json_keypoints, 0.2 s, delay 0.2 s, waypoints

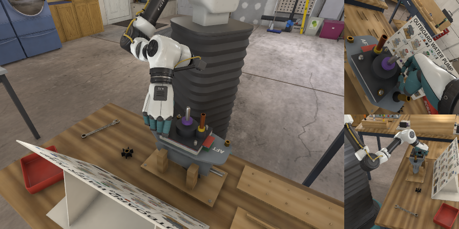R 430 -449 192, -1 -1 -100, 87 -49 0, 2, tips 17 33 106, 19 58 107, 7 44 70, -10 40 62, -21 39 56. Base. Camera 796 -610 562, -71 35 -61, 44 90 1
{"arm": {"points": [430.8, -447.9, 312.4, 420.4, -443.2, 192.5, 439.9, -454.0, 192.4], "thumb": [17.5, 33.4, 106.3], "index": [18.7, 57.9, 107.1], "middle": [6.6, 43.5, 70.1], "ring": [-9.5, 39.7, 62.2], "little": [-20.9, 39.3, 56.2]}, "base": [0.0, 0.0, 0.000]}

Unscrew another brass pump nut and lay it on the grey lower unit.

{"arm": {"points": [428.6, -448.8, 311.7, 419.0, -445.4, 191.7, 439.2, -453.4, 191.8], "thumb": [17.5, 32.4, 106.3], "index": [18.7, 59.9, 107.1], "middle": [6.5, 43.4, 71.0], "ring": [-9.5, 39.7, 63.6], "little": [-21.0, 39.3, 57.4]}, "base": [0.0, -0.1, 0.000]}
